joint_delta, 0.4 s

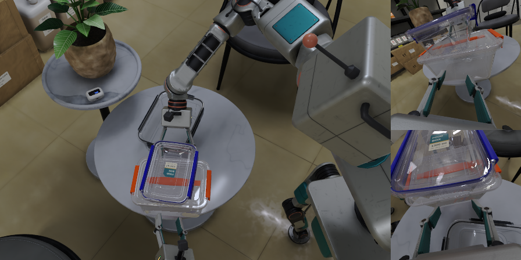R joints -43 108 60 103 139 -44 120, 642 -331 91, 17 62 -77, 96 -27 -1, 89. L joints 86 12 -54 68 -92 59 -124, 700 -116 68, 0 -94 -34, -87 17 -47, 60. Torso joints 23. Camera 708 364 1214, -11 -58 -81, -98 19 0

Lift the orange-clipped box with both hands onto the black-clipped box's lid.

R479533494493487546494500 L507475491479494493502500
